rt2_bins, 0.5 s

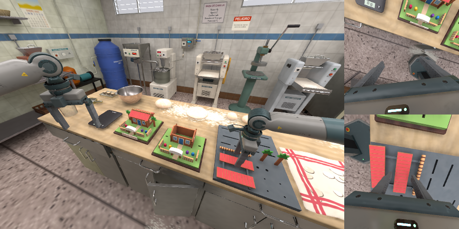R 470 -379 60, 0 0 -100, 90 -44 0, 69. L 575 365 252, 0 0 -100, 0 -100 0, 128. Base. Camera 143 -8 593, 81 -7 -58, -9 -100 0

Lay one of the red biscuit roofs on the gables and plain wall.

0 129 127 112 128 128 128 117 128 128 128 128 128 128 0 128 128 128
